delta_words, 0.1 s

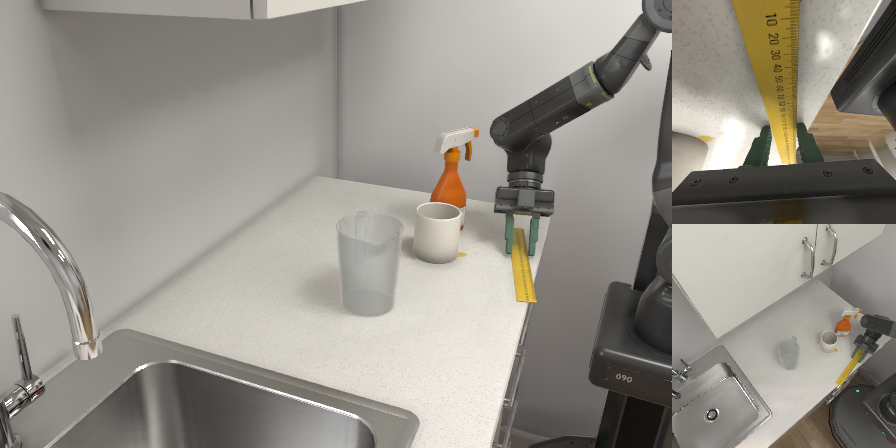R 372 542 1066, -11 84 -54, 98 0 -20, 33. Camera 558, 0 42 91, 100 0 0

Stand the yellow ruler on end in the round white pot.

R down 2 near 1 tipaway 0 close 33
